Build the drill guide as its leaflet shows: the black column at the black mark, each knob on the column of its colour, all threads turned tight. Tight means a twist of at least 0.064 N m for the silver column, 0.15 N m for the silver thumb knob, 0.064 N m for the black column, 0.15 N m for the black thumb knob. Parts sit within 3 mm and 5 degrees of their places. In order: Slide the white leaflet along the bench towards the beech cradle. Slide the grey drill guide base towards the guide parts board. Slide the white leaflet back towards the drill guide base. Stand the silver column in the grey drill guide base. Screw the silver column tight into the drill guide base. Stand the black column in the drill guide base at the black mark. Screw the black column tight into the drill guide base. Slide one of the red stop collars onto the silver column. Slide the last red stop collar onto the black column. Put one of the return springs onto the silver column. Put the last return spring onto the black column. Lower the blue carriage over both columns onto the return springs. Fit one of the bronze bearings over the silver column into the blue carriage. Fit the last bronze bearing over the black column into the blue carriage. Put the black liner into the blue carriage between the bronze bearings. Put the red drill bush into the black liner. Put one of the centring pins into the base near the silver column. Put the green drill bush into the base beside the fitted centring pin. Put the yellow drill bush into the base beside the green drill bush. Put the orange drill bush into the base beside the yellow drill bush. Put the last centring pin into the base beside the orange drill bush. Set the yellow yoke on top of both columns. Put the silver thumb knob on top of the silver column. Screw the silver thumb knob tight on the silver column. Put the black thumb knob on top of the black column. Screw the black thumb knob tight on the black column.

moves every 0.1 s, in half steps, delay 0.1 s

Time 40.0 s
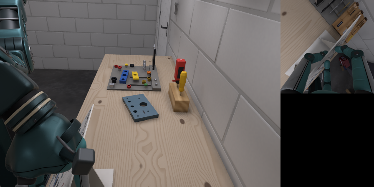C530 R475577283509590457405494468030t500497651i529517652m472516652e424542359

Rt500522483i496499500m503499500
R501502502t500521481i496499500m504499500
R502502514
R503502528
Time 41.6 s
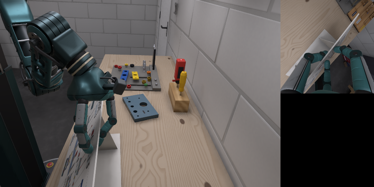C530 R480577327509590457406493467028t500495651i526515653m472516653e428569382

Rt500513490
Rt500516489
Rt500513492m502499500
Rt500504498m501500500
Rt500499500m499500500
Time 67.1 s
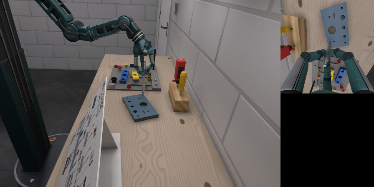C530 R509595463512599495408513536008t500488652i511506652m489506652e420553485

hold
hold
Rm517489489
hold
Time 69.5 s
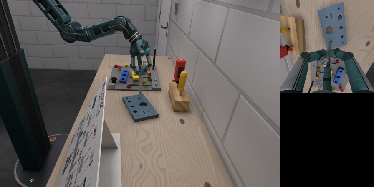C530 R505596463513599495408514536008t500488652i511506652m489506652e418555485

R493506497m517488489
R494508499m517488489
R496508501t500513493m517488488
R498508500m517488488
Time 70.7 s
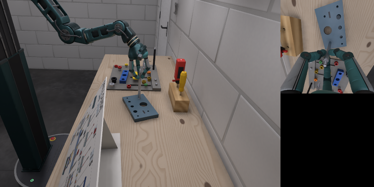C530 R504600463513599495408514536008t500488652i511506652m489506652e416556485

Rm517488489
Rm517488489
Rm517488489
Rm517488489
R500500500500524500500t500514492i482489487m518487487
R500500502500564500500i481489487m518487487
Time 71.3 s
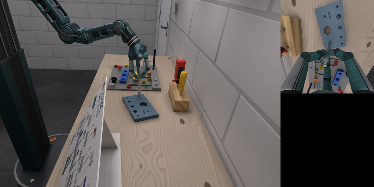C530 R504600463513599494411514543008t500488652i511506652m489506652e416556485

R502500501498594500500m518487487
R502500501498606500500m518487487
R502500501498600500500m518487487
R502500501498580500500m518487487
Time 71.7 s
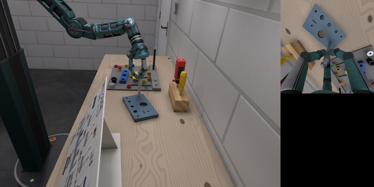C530 R504600463505599487461514591008t500488652i511506652m489506652e428547490

R502500501500564500500m518487487
R502500500500558500500m517487488
R502500500500542500500m517487488
Rm517487487
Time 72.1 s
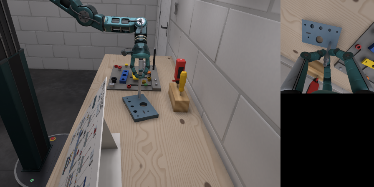C530 R504600463500599485501515599008t500488652i511506652m489506652e439533491

Rm517487487
Rm517487488
Rt500513493i483490488m516488489
Rt500506498i492495496m507495496
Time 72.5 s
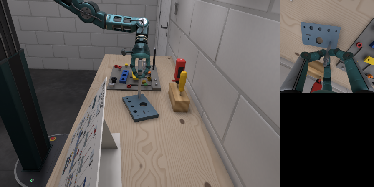C530 R504600463500599485503515599008t500488652i511506652m489506652e440532491

R502500500500496502500t500499500i500500501m500500501
R500500500500492500500t500499500i501500500m499500500
R500500500500488500500t500498499i501501499m499501499
R500496498509470502500t500498499i501501499m498501499
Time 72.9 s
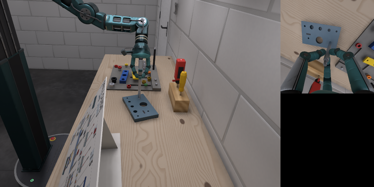C530 R504600463500599485497515599012t500486652i513507653m487507652e438535491

R501486496522446505500t500497499i502501499m497501499
R499482494529428508500t500498500m498501500
R499488496530418513500
R501498496531412517500i501501500
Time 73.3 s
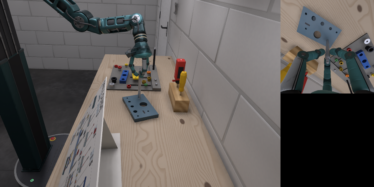C530 R504597463496600504450495586017t500483651i514508652m486508651e432542485

R505500497528408522500t500499501m499501501
R508500498519418520500t500498501i501501501
R506500499511454512500
R500500498505486503500
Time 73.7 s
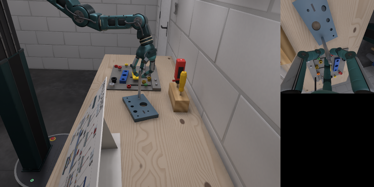C530 R504597462478597511416475548019t500482652i516509652m485509652e437534479

hold
hold
hold
Rt500501500i499499500m501500500
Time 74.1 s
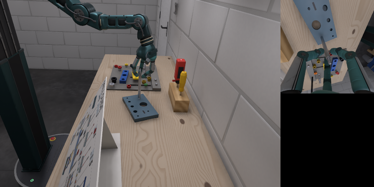C530 R504597462478597512415475546020t500481652i516509653m485509652e437533478

Rt500505500i496497500m504498500
hold
Rt500505500i495497500m504498500
Rt500505500i495497500m501500500
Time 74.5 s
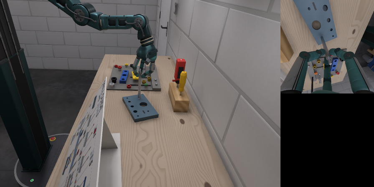C530 R504597462478597512415475546012t500486653i513507653m487508653e437533478

Rt500502499i498499499m501499499
Rt500507497i491495495m509495495
Rt500511494i486492491m516491491
Rt500511494i485492491
R498498500500534500500
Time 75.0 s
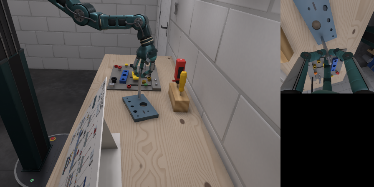C530 R504597462478597512415475546009t500488652i511506653m488507652e437533478

R498498499500582502500
R498500499500610502500
R496498499498618500500t500512493i483491489m516490490
R496498501498618500500t500514492i481490487m518489488
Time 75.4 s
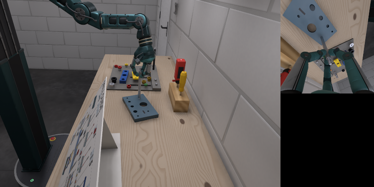C530 R504597462486596522448474581009t500488652i511506652m488507652e439531478

R496498501500620500500t500515492i480489487m520489488
R496498501500620500500m519489487
R499498502500618500500
R499498504500618502500
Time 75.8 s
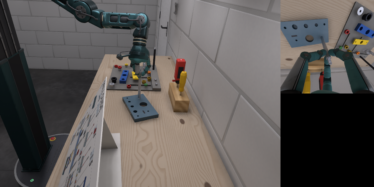C530 R503597462508597524530474592008t500488652i511506652m489507652e440529478

R499498504500618502500
R501498504502618500500
R501498504502618500500
R503498503502620500500
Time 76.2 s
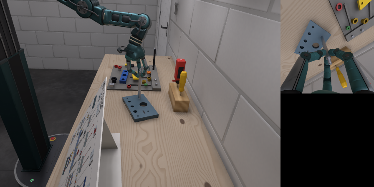C530 R503597463524597509590475535008t500488652i511506652m489506652e442525478

R503498503502618500500
R505498503502618500500
R504498501501618498500
R504498501501618498500
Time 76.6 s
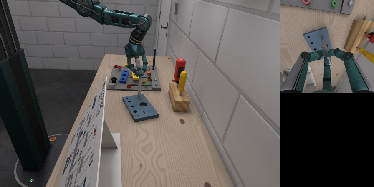C530 R503597463522597487584475452008t500488652i511506652m489506652e443523477

R506498499501620498500
R506498499501620498500
R505498497501618498500
R505498497501620498500
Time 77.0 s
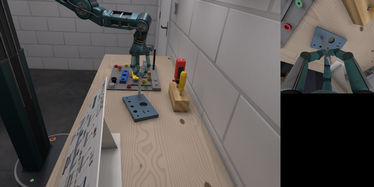C530 R504597463501597474506474404008t500488652i511506652m489506652e441527476

R505498495499620496500
R503498495499620496500
R503498495500618498500
R501498494500618498500
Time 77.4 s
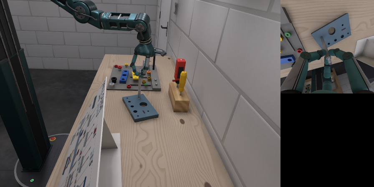C530 R504597463480597483429474435008t500488652i511506652m489506652e439531477

R501498494500616498500
R501498496499584496500
R500498498498538499500
hold
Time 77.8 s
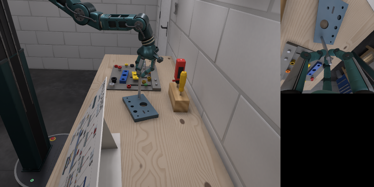C530 R504597463474597499404474493008t500488652i510506652m489507652e438532477

hold
R500498500500496500500t500513493i482490489m517490490
R500498500500492500500t500506497i492495495m508495496
R500498500500490500500t500499500i500500501m500500501
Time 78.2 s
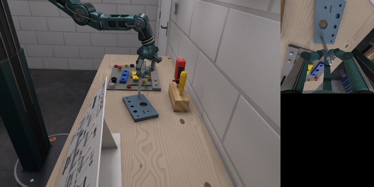C530 R504597463474597499403474496008t500488652i511506652m489507652e438532478

R500498500500482500500t500499500i501500500m499500500
R499500502500446500500t500498500i501501500m499501500
R497500503500406500500t500498500i501501499m499501499
R497500503500386500500t500497499i503502499m497501499
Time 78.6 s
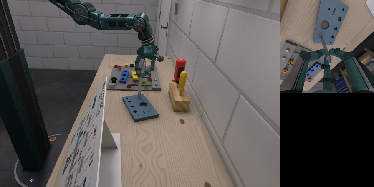C530 R504597463475597493406474476013t500486652i512507653m487508653e438532478

R497500503500382500500
R497500503500382500500i502501500m499501500
R496500501502384500500t500499500i502501500m499500500
R498500500502384501500t500499501
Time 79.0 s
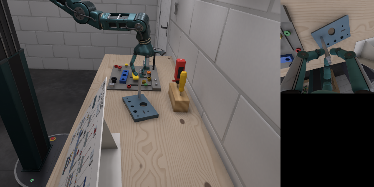C530 R504597463489597476458474413018t500483651i515509652m485509652e439531477

R498500499500384502500t500499501
R498498499500384500500t500499501
R496498499500384500500
R496498499500384500500
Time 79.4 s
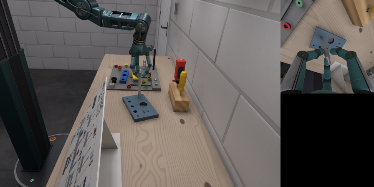C530 R504597463511597477539474412020t500482652i516509652m484509652e441526476

R498500499500384502500m499500501
R498500499500384502500
R500498498500382500500
R500500498498382500500
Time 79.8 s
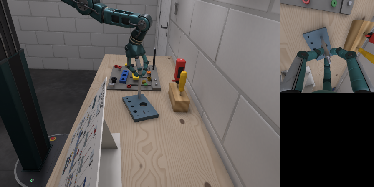C530 R504597462525597496595474483021t500481653i516509652m484509653e443522476

R500500498498384500500
R500500500500384500500
R502500500500382500500
R504500499498382500500
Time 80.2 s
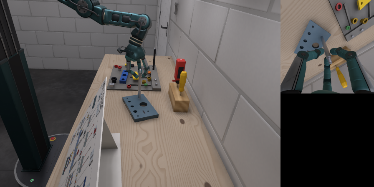C530 R503597462521597515580474554021t500481653i516509652m484509653e442525477

R504500499498384500500
R504500499500384500500
R504502499500382500500
R504500501500384498500
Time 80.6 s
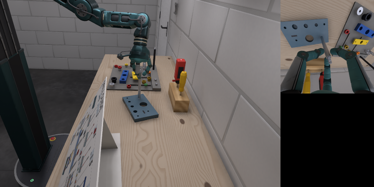C530 R504597462499597526499474597021t500481653i516509652m484509653e440529478

R502500501500386498500
R500500502500384500500
R502500501500392498500
R502500500500432498500
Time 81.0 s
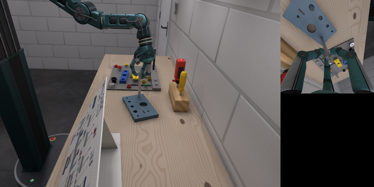C530 R504597463481597518432474569021t500481653i516509652m484509653e438531479

hold
R500500500500496500500
hold
hold
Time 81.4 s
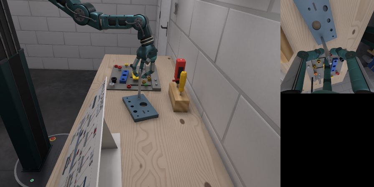C530 R504597462478597511415475545021t500481653i516509652m484509653e438533478

R500498500t500503500i498499501m503498500
Rt500505500i497498501m505497500
Rt500505500i496498500
Rt500505500i495497500m505497500
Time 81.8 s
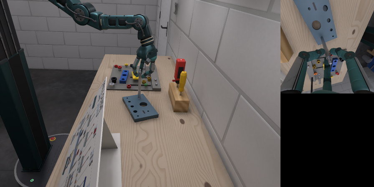C530 R504597462478597511415475545015t500485653i514508653m487508653e438533478

Rt500505500i495497500m501499500
Rt500501500i499499500m502499499
Rt500506496i492495495m510494494
Rt500511493i486492490m517490490
R500502500500508500500t500512493i485492490
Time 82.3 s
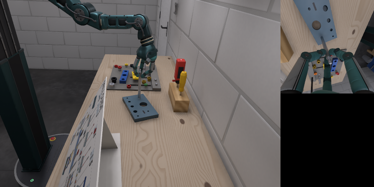C530 R504597462478597511415475545010t500487653i511507653m488507653e438533478

R498500499500550500500i486492491
R498498499500594500500
R498500499500614500500i485492491m516491490
R496500499500618500500t500513493i483491489m518490488
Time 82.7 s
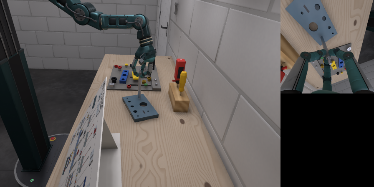C530 R504597462483597519436475573009t500488652i511506652m489506653e438532479

R496498499500618500500t500515492i482489488m520488487
R496500501500618500500i481489487m521488486
R497500503500618502500
R497498503500618502500
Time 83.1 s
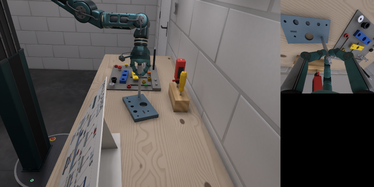C530 R504597462505597525515474595008t500488652i511506652m489506652e440530479

R499498504500618502500
R499500504500620500500
R501498504500618500500
R501498504502618500500
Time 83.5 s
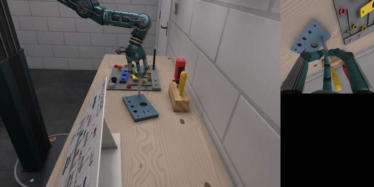C530 R503598462523597509589475539008t500488652i511506652m489506652e443523478

R503500503502618500500
R503500503502618500500
R505498503501620498500
R505498503501620498500
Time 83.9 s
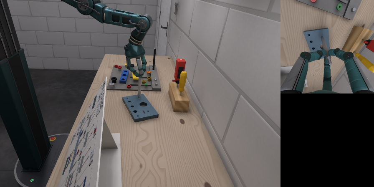C530 R503598463522597488587475457008t500488652i511506652m489506652e443522477

R506500501501618498500
R506500501501618498500
R506498499501620496500
R506500499501620496500
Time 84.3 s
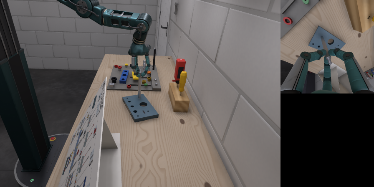C530 R503598463504597474521474406008t500488652i511506652m489506652e441527477

R505500497501620498500
R505498495501620498500
R505500495499620496500
R503500495497618497500
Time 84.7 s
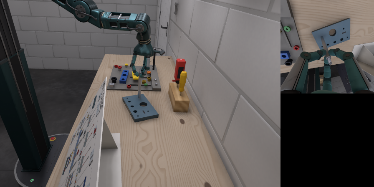C530 R504598463485597479449474418008t500488652i511506652m489506652e439529477

R503498493498618499500
R503500493500610498500
R501500496499570496500
R500498498497526497500
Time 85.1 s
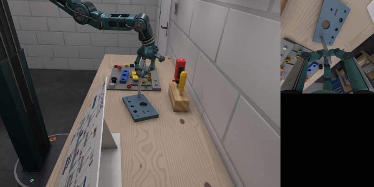C530 R504598463474597499404474492008t500488652i511506652m489506652e438532478

hold
hold
R500498500500496500500t500512494i485491491m515491490
R500498500500492500500t500504498i495497497m505497497
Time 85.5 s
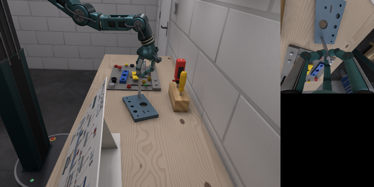C530 R504598463475597499403475497008t500488652i511506652m489506652e437533478

R500498498500490500500t500499500i501500500m499500500
R500500500500482500500t500499500
R498500500500446500500t500498500i501501500m499501500
R499500502500406502500t500498500i502501500m499501500
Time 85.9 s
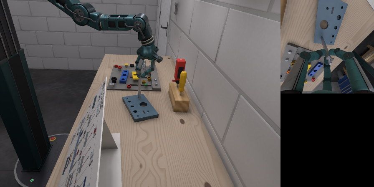C530 R504598463475597495405475484012t500486652i513507652m487507653e437533478

R499500502500386502500t500496499i503502499m497502499
R497500503500384500500
R497500503502384500500t500498500m498501500
R497500503502382500500i501501500
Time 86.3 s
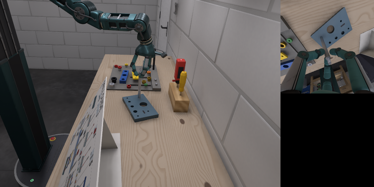C530 R504598463486597478448474419019t500482651i515509651m485509652e439530477

R498498500500382500500i501500501
R496500499500384500500t500499501
R498498499500384500500
R496500499500384502500
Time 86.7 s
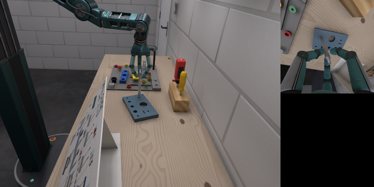C530 R504598463509597476529474408021t500481652i516509652m484509653e441526476

R496500499500384502500
R498498499500384500500
R500498498500384500500
R498500499500384500500
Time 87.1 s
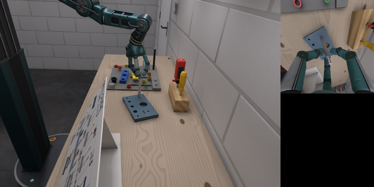C530 R504598462523597488585474454021t500481653i516509652m484509653e443523476

R500500498498384500500
R500500498498384500500
R502498500498382500500
R502500500498384500500
